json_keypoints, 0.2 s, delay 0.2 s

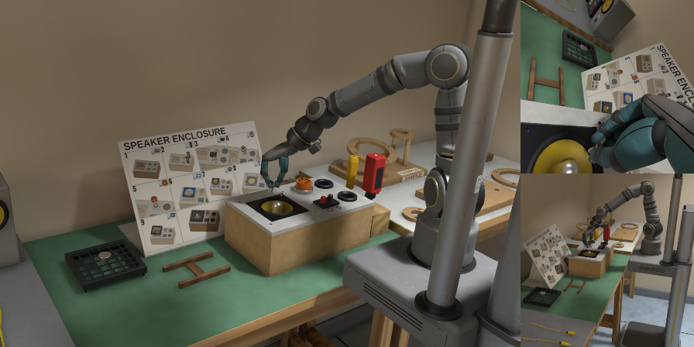R 437 197 194, 0 0 -100, 67 75 0, 2, tips 13 31 105, 20 47 105, 5 45 105. Base. Camera -555 937 729, 76 -53 -38, -56 -83 5
{"arm": {"points": [436.6, 196.6, 313.6, 429.2, 188.4, 193.6, 443.8, 204.9, 193.6], "thumb": [12.6, 31.2, 105.0], "index": [20.1, 46.9, 105.4], "middle": [5.3, 44.8, 105.4]}, "base": [0.0, 0.0, 0.000]}

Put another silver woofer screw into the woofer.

{"arm": {"points": [379.9, 236.5, 279.6, 374.9, 227.6, 159.6, 384.9, 244.9, 159.6], "thumb": [13.6, 34.2, 103.0], "index": [20.2, 44.8, 105.1], "middle": [5.2, 43.9, 105.0]}, "base": [0.0, 0.1, 0.000]}
